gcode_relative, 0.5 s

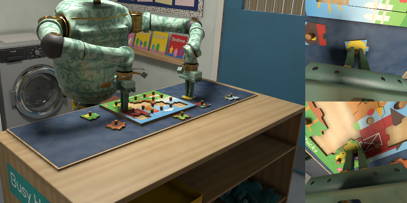R 434 -114 37, 0 0 -100, 97 -24 0, 12. L 498 232 31, 0 0 -100, -99 14 0, 11. Base. Camera 1514 -1016 560, -67 66 -34, 70 72 3

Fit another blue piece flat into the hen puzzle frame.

T1 G91 G1 X-0.5 Y0.3 Z5.4 A0.0 B0.0 C0.0 S28.5
T2 G91 G1 X1.9 Y-6.3 Z41.5 A-0.1 B0.0 C3.9 S0.0
